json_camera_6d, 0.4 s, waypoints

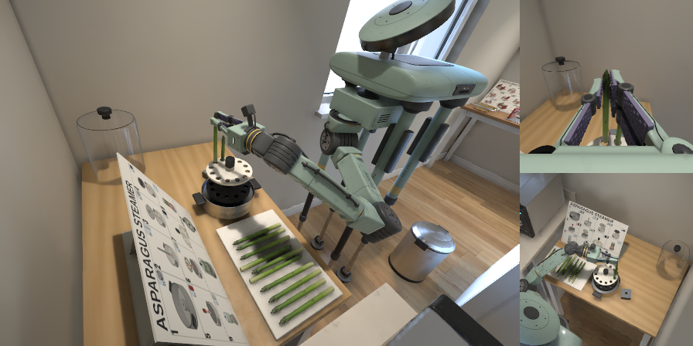R -119 -149 676, -70 -44 56, 71 -36 60, 10. Base. Camera 1423, 12 -80 -59
{"arm": {"position": [-0.119, -0.149, 0.676], "rotation": [0.067, -0.821, -0.567, 0.714, -0.358, 0.602], "gripper": 0.010}, "base": [0.000, 0.000, 0.000]}

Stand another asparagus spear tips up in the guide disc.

{"arm": {"position": [-0.125, -0.108, 0.703], "rotation": [0.067, -0.821, -0.567, 0.714, -0.358, 0.602], "gripper": 0.008}, "base": [0.000, 0.000, 0.000]}
